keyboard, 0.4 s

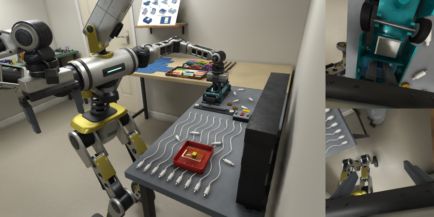R -289 252 483, 0 100 0, -63 0 -78, 110. L 281 484 1122, 0 100 0, 86 0 -52, 13. Base. Camera 510, -3 45 89, 100 7 0

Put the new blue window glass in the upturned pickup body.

L> z15
